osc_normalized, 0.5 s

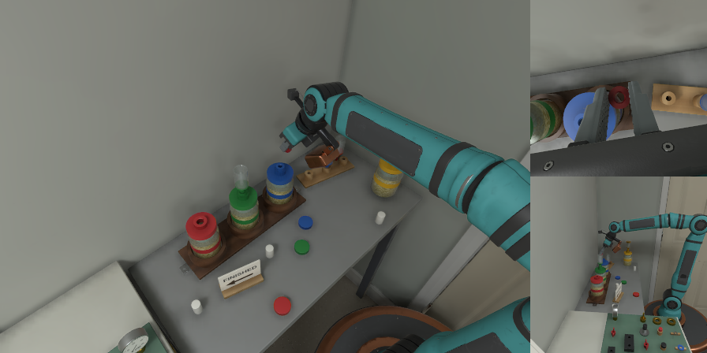R 619 -168 975, 49 -4 -87, -7 -100 1, 23. Camera 194 389 1595, 46 -50 -73, -75 -67 -2

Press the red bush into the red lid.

[-0.306, 0.634, 0.138, 0.003, -0.001, 0.295, 0.98]
